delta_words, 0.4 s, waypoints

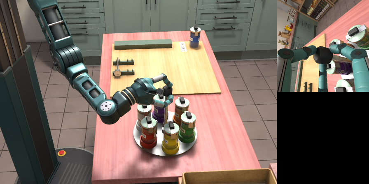R 89 747 963, 75 39 53, -31 92 -24, 34, tips 0 -24 151, 22 13 151, -23 13 151. Base. Camera 962, -1 61 79, 100 2 0

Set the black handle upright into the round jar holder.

R left 4 down 8 near 2 tipaway 1 cw 4 tipright 1 close 15t500526485i462483474m537482474 B500500500
